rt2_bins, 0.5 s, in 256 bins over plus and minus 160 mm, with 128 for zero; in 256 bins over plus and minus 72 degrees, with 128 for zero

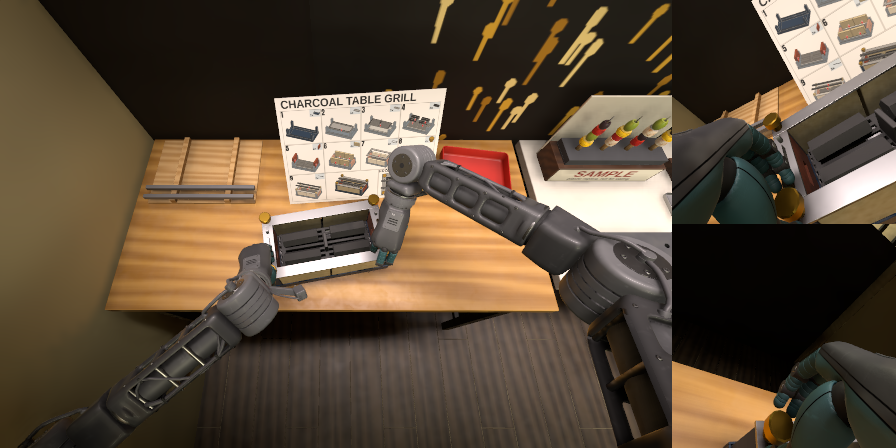R 463 -118 130, -2 2 -100, -94 33 3, 35, tips 15 22 125, 24 72 125, 6 72 125, -10 41 66. L 409 155 130, 3 -1 -100, -96 -29 -2, 35, tips 15 -22 124, 24 -72 125, 6 -72 125, -10 -40 66. Base. Head 1 66. Camera 219 1 824, 40 0 -91, 1 -100 0

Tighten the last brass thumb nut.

0 128 129 129 128 128 170 161 128 128 128 128 128 128 128 128 128 128 128 128 128 127 129 128 128 170 160 128 128 128 128 128 128 128 128 128 128 128 128 128 128 128 128 128
